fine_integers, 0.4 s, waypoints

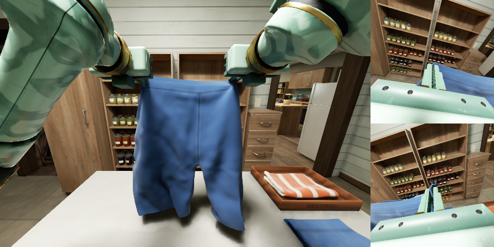R 584 -140 523, 99 2 -17, 2 -100 -2, 8. L 585 122 517, 98 -5 -19, -5 -100 1, 5. Base. Head 0 14. Camera 214 0 481, 97 0 -25, 0 -100 0
58407,-14042,52293,-23852,-29,-20092,792,58478,12241,51716,23880,-468,19722,455,0,0,0,-10,2492

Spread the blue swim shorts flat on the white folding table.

58608,-14137,52259,-24082,239,-20206,437,58662,12188,51970,24031,-99,19937,412,-2,11,0,-10,2499
